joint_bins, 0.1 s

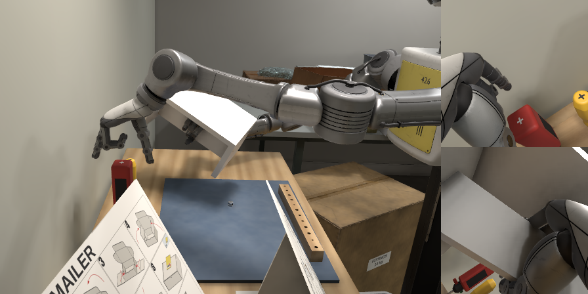R joints 40 38 -40 70 -15 48 45, 738 -112 198, 55 76 -35, -21 53 82, 20, tips 14 24 131, 25 66 131, 6 54 131, -10 66 131. L joints 83 32 -63 52 66 -61 33, 906 158 244, 1 -6 -100, -99 11 -2, 74, tips 9 10 133, 17 -112 134, 7 -47 80, -11 -43 72. Torso joints 682. Base. Camera 805 1023 590, -13 -93 -35, -99 12 6

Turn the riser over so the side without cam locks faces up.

129 128 129 127 124 130 119 13 128 128 128 128 128 128 128 128 128 128 128 128 128 128 128 128 128 128 128 180 128 128 128 128 128 128 128 128 128 128 128 128 128 128 128 128
